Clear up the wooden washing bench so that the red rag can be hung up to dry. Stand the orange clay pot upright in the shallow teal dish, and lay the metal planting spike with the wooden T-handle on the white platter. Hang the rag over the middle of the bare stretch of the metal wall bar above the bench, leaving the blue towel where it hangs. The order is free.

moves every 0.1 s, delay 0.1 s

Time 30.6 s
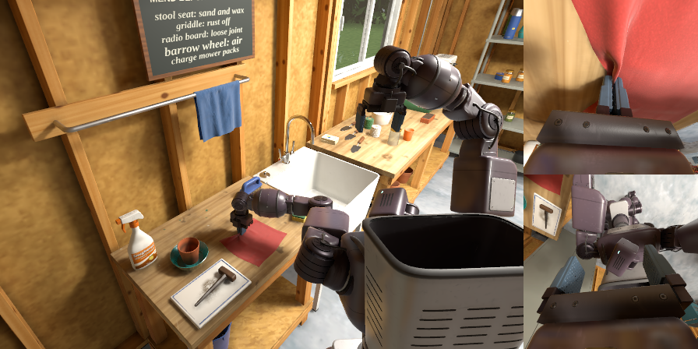C533 R582588449500600500600500504094e657586455 L476748516500600500583500444002e559696491

R500475493e500476484 L500473498501500500500e496470486
R500472499e498476485 L500472500e495469487
R499474504e498477486 L500475501e495470488
R500477504e499478488 L500477501e496472489
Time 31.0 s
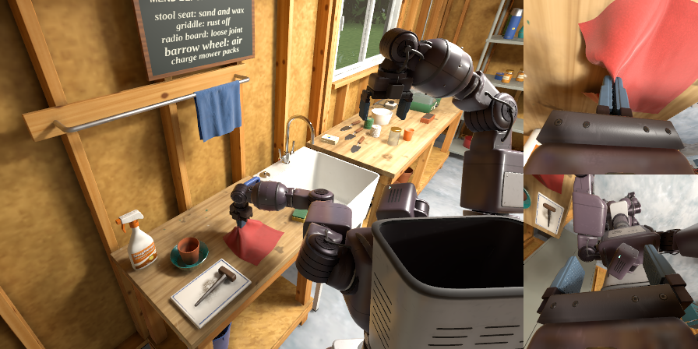C533 R582577446500600502600500504094e657576448 L476737516500600501583501444002e558684486

R500478501e500478489 L500478499e495474490
R500478501e500478490 L500479499e495475490
R499480503e500479493 L500481500e495476491
R500481504e500480495 L500482501e495476492
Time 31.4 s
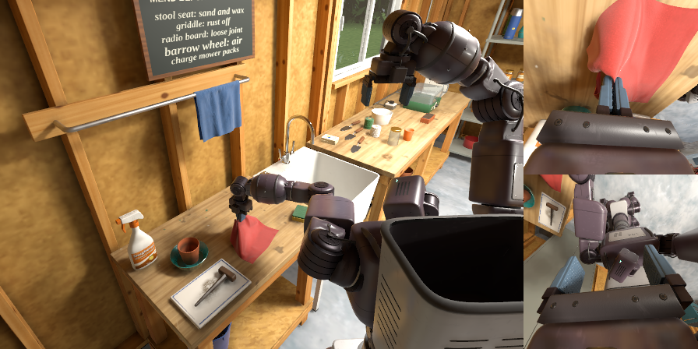C533 R582568447500600502600500504094e656567443 L476727515500600501583501444002e556672482

R500480503499500500500e500479495 L500480500e496477493
R500479502e500478495 L500480500e496477494
R500479502e500479497 L500480500499500500500e496477494
R500479503e499479497 L500481500e496477495
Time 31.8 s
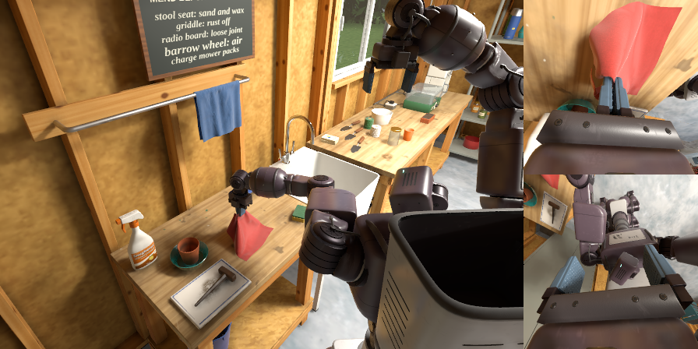C533 R582560448500600501600500504094e656559441 L476719516500600501583501444002e554663479

R500480503e500480499 L500482500e497479496
R500480503e500479500 L500481500e498479497
R500480502499500500500e500479501 L500481500e498478498
R500480502e501478500 L500481500e499479499
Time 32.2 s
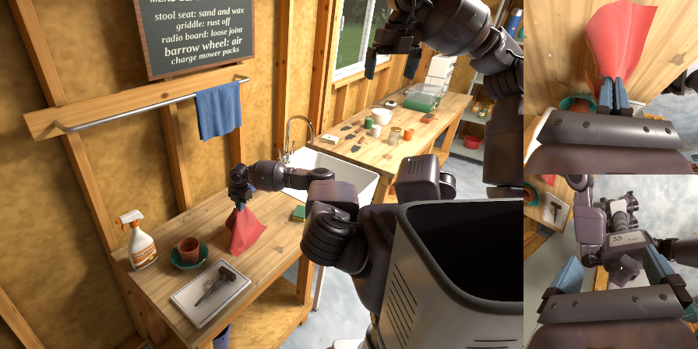C533 R582551449500600501600500504094e656550441 L476711516500600500583500444002e553654477

R500484501e502479502 L500485500e499481499
R500489500e503484502 L500489500e499487500
hold
hold
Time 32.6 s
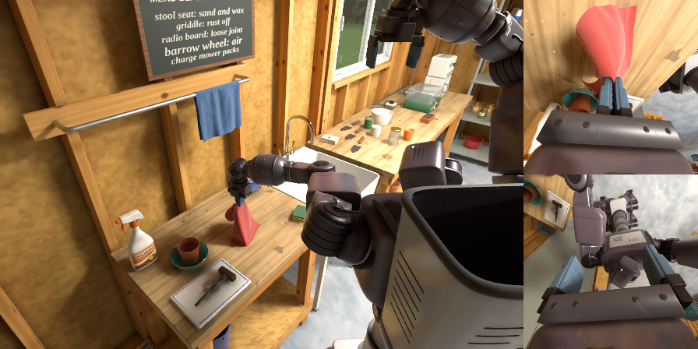C533 R582546449500600500600500504094e657542441 L476706515500600500583500444002e553646477

hold
hold
hold
hold
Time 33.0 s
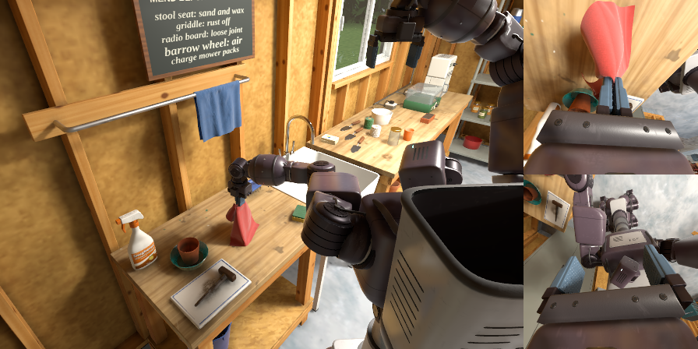C533 R582546449500600500600500504094e657542441 L476706516500600500583500444002e553646477

hold
hold
hold
hold
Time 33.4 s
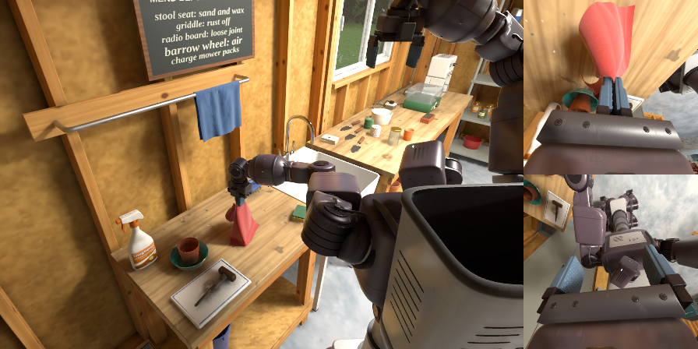C533 R582546449500600500600500504094e657542441 L476706516500600500583500444002e553646477

hold
hold
hold
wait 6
L495487496
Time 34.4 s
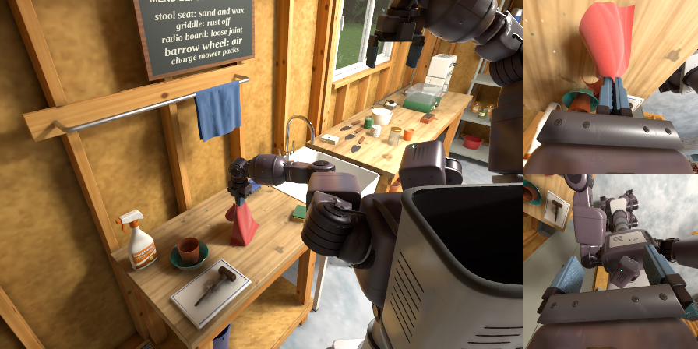C533 R582546449500600500600500504094e657542441 L476706516500600500583500444002e553646477

L489474492
L482459488
L480453486
L477447487503500505500
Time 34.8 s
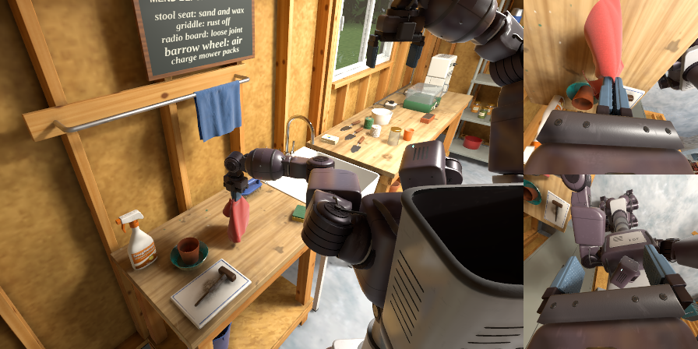C533 R582546449500600500600500504094e657542441 L471694512500600500583500444002e552642478

L477447487507500509500
L477446487509501512500
L478445488510501513500
L478446488510501513500
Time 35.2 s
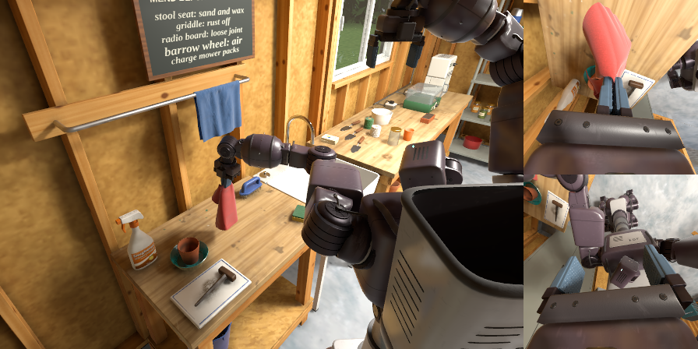C533 R582546449500600500600500504094e657542441 L462673507487599510581516444002e551633479

L478446489510501513500
L477445489510501513500
L478445489510501513500
L477445488510501513500
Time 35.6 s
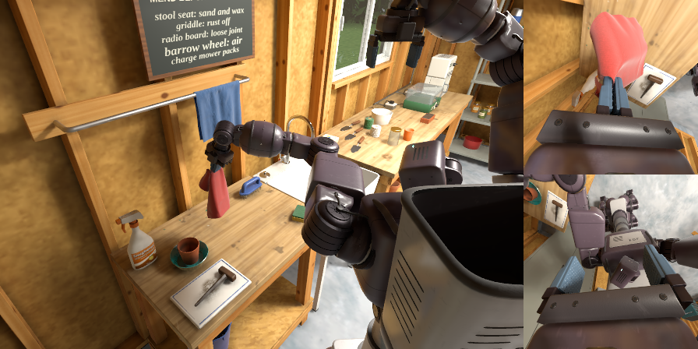C533 R582546449500600500600500504094e657542441 L453650502470592524576538447002e552624479

L478445488510501513500
L478445488510501513500e492476499
L478444489510501513500e492474498
L478444489510501513500
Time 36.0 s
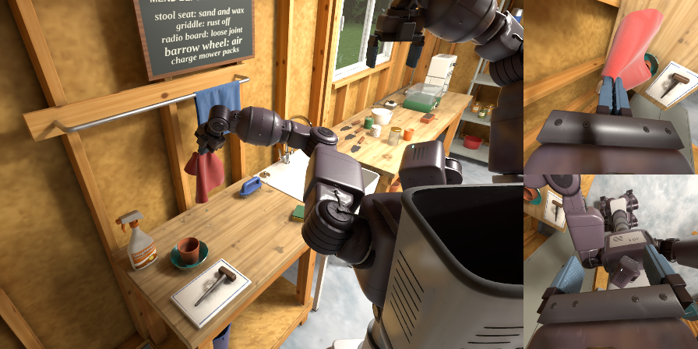C533 R582546449500600500600500504094e657542441 L444628497455581537566558452002e549615479

L478444488510501513500
L478444488511501514500
L478444488511500514500
L479443488510500513500
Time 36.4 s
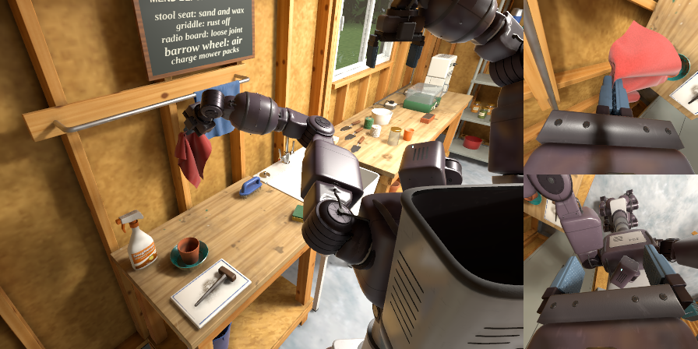C533 R582546449500600500600500504094e657542441 L435605492442565548553576461002e544605478

L479443489510501512500
L478443490510501512500
L477444491510501513500
L477443495510501513500
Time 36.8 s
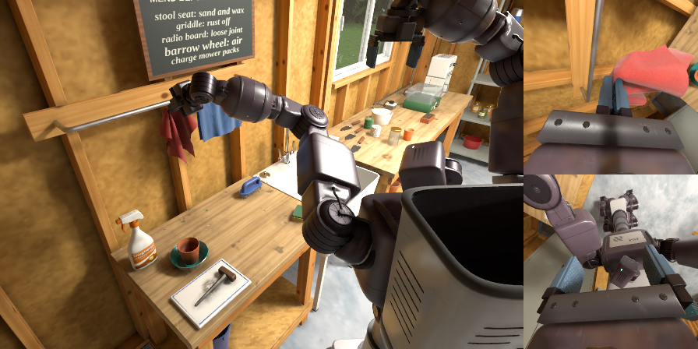C533 R582546449500600500600500504094e657542441 L427582488432547557539588472002e538595475

L476443499510501513500
L475443504511501514500
L473444508512501515500
L473446515512501515500
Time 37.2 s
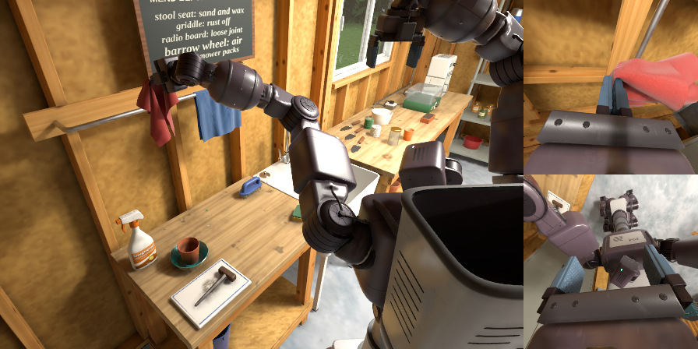C533 R582546449500600500600500504094e657542441 L417559488427526563521597485002e529587472

L472448521512501515500
L471453526512501515500
L470458528511501513500
L470470528507501509500
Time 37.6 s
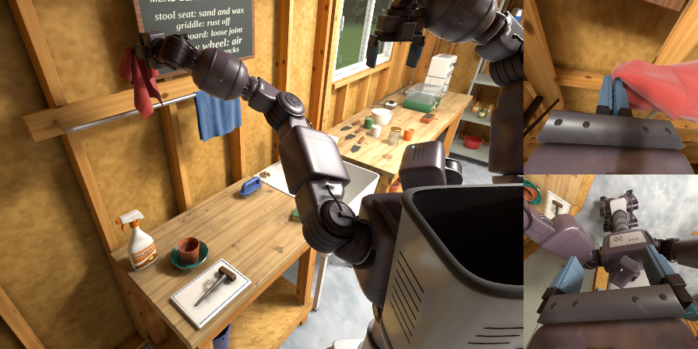C533 R582546449500600500600500504094e657542441 L406539496425500566501600500002e517583467

L471481527504501505500
L471491527
L471497528
L472503526
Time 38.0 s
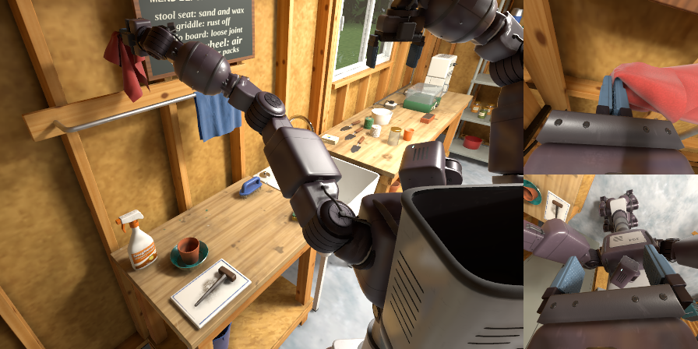C533 R582546449500600500600500504094e657542441 L394531507426493567495600505002e502580460

L474509524500500500500
L483521516498500498500
L494534507496500495500
R501500501 L503542502494500494500
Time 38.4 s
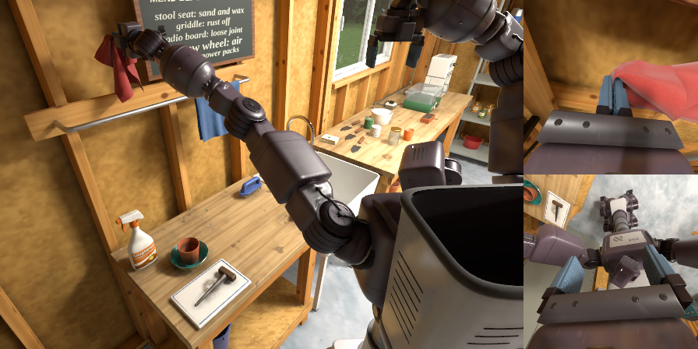C533 R582546449500600500600500504094e657542441 L385537514425495567497600504002e488581451

L506543500494500494500
L504543497495500494500
L503543494495500494500
L507542492494500494500
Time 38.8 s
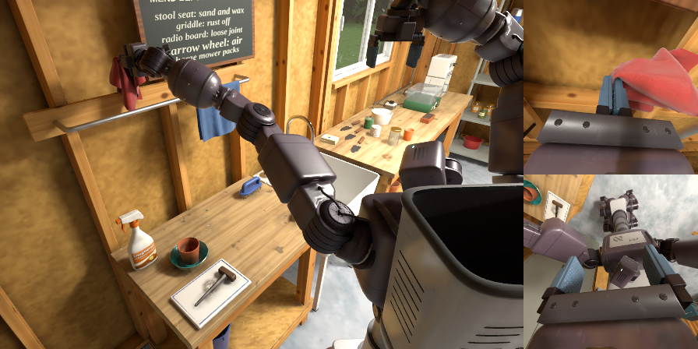C533 R582546450500600500600500504094e657542441 L386554513426506567505600497002e495588460

L513539490494500494500
L519534485494500494500
L522530481494500494500
L522528479495500494500
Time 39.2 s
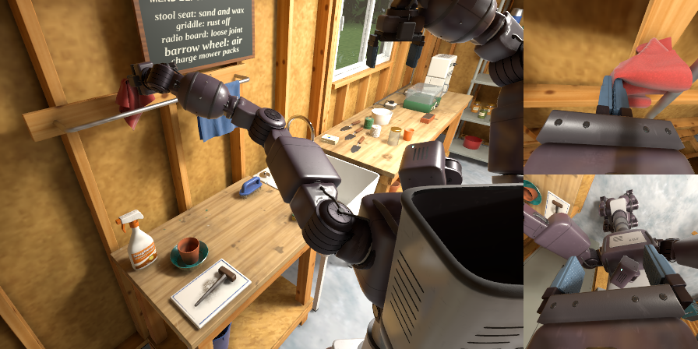C533 R582546450500600500600500504094e657542441 L392569509427517566513599489002e504595467

L522529479495500494500
L521531481494499494500
L519534484494499494500
L516536486494500494500
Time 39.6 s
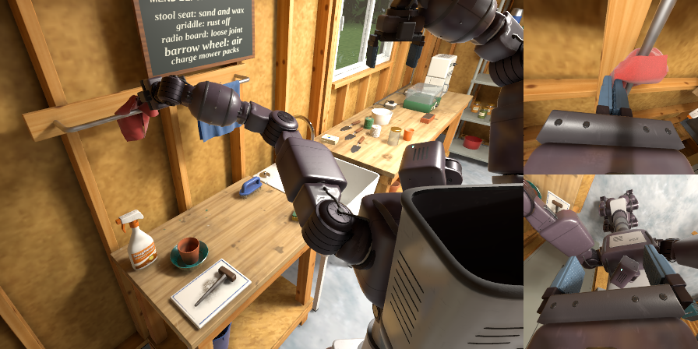C533 R582546449500600500600500504094e657542441 L401581501428527564520596482002e514599473

L513537487495500493500
L507536492495500494500
L501534499495500494500
L495531505495500495500
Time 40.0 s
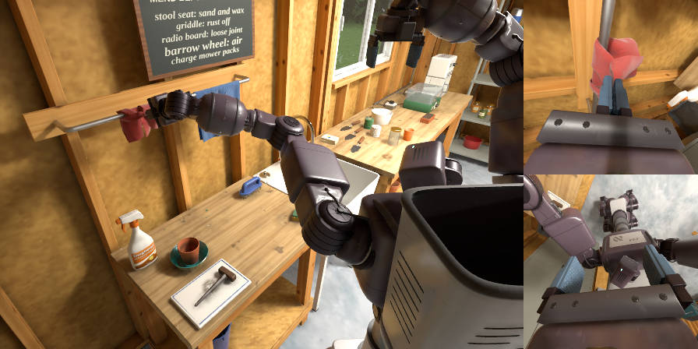C533 R582546449500600500600500504094e657542441 L405595496431537562528593475002e519604475

L491528509496500495500
L490526509496500496500
L491523508497500496500
L494514505498500498500
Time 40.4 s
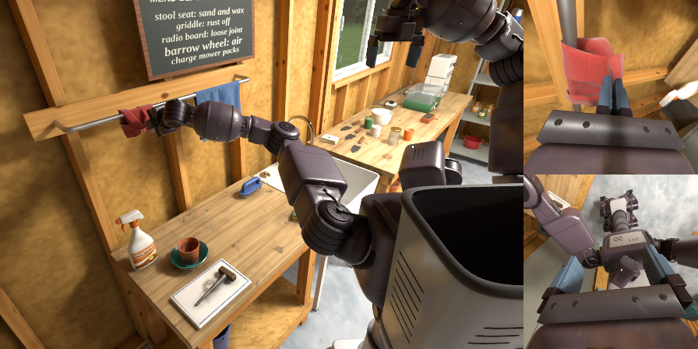C533 R582546449500600500600500504094e657542441 L402607500434545559534589470002e517609476

L497506502
hold
hold
hold
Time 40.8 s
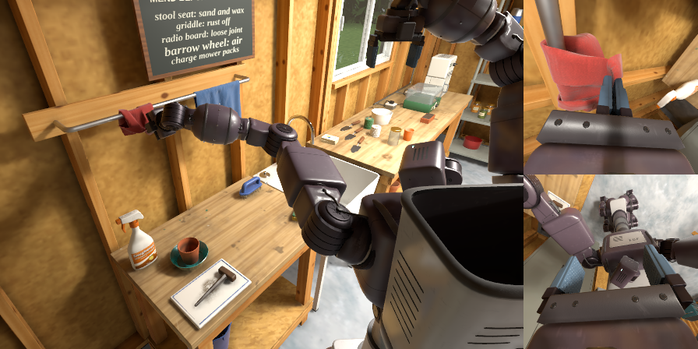C533 R582546449500600500600500504094e657542441 L401609500434547559535588469002e515611475

hold
hold
hold
hold
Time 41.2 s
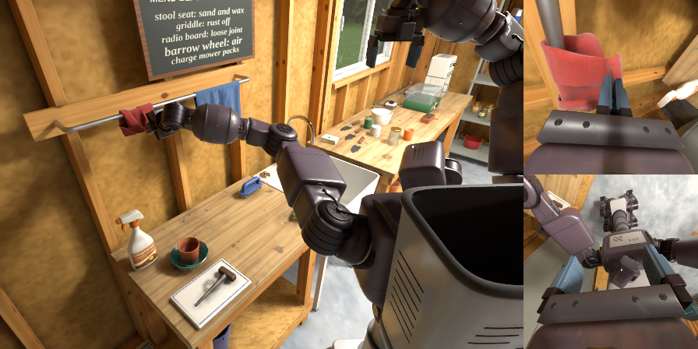C533 R582546449500600500600500504094e657542441 L401609500434547559535588469002e515611475

hold
hold
hold
hold
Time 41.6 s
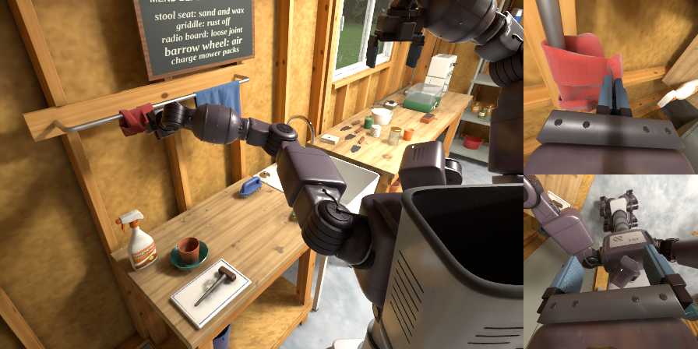C533 R582546449500600500600500504094e657542441 L401609500434547559535588469002e515611476

hold
hold
hold
hold
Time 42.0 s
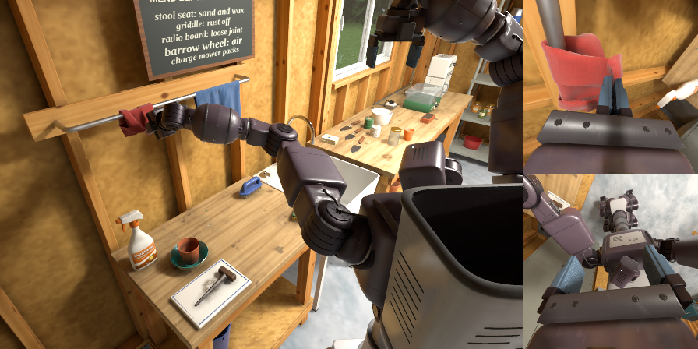C533 R582546449500600500600500504094e657542441 L401609500434547559535588469002e515611476

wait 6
L500500500500500500531
hold
hold
hold
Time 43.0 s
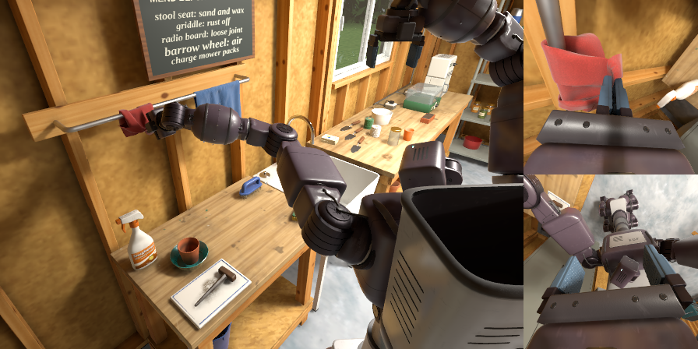C533 R582546449500600500600500504094e657542441 L401609500434547559535588469002e515611476

hold
hold
hold
hold
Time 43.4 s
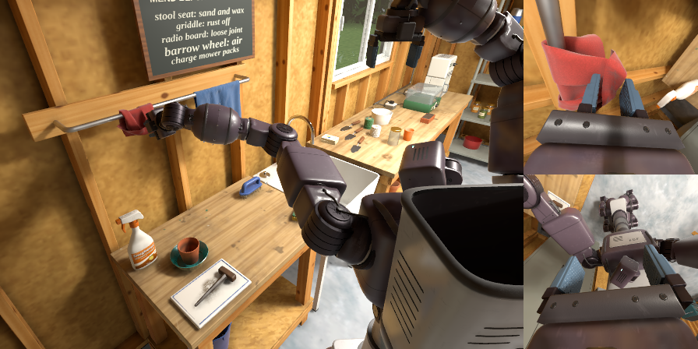C533 R582546449500600500600500504094e657542441 L401609500434547559535588469033e515611476

L500500500500500500509
L507499494
L518498484500500500511
L528497475
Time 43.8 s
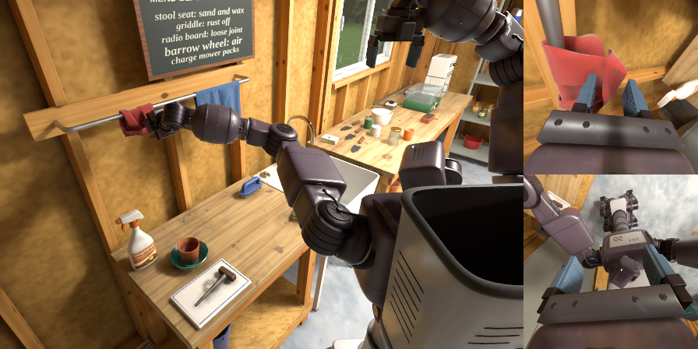C533 R582546449500600500600500504094e657542441 L401609500434547559535588469042e516611476

L534497471500500500511
L535497469
L534497469499500499505
L530498473
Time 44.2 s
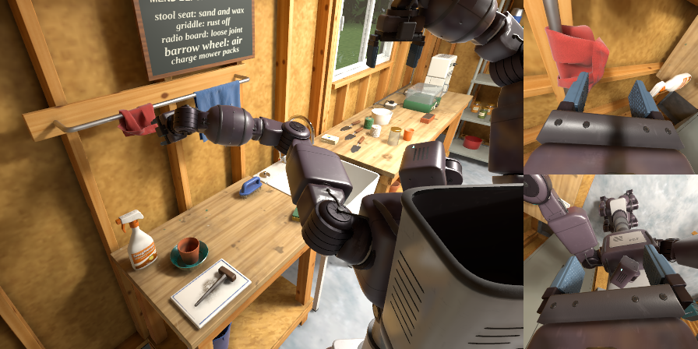C533 R582546449500600500600500504094e657542441 L414608489434546559535589469064e527610478

L524499478
L515499487
hold
L500501499
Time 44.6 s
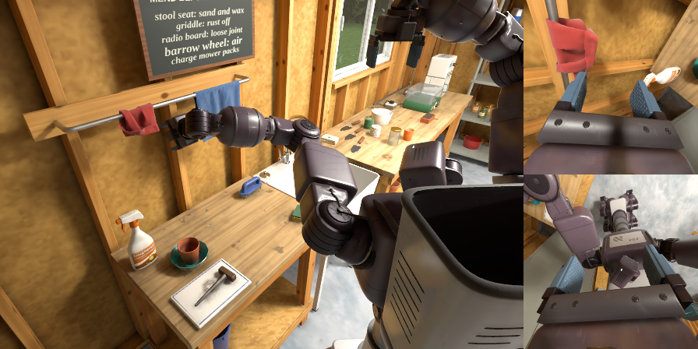C533 R582546449500600500600500504094e657542441 L424607480434547559535588469069e534608478

L499501500
hold
hold
hold
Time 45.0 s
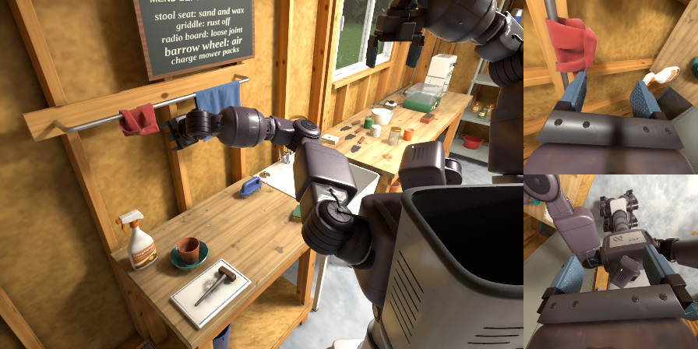C533 R582546449500600500600500504094e657542441 L424607480434547559536588469069e534608478

L500500500
hold
hold
hold
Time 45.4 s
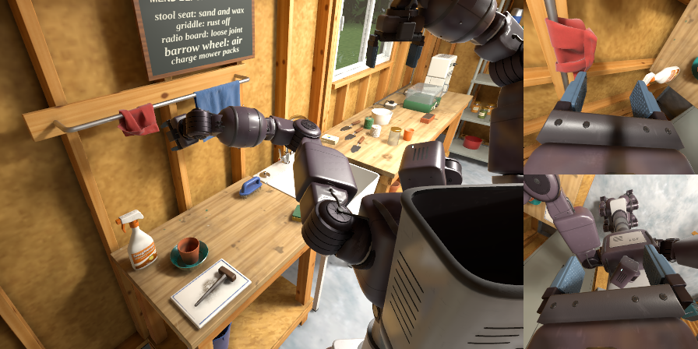C533 R582546449500600500600500504094e657542441 L424607480434547559536588469069e534608478

hold
hold
hold
hold
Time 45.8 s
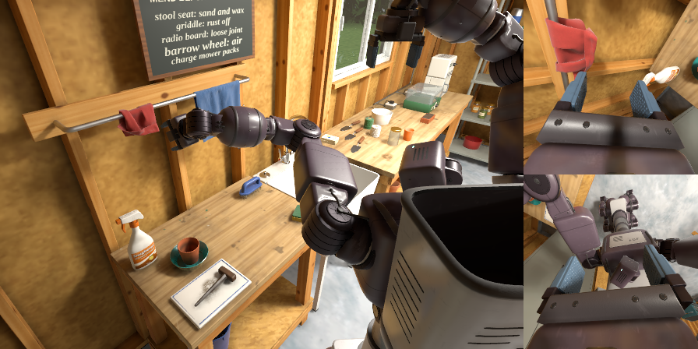C533 R582546449500600500600500504094e657542441 L424607480434547559536588469069e534608478

done
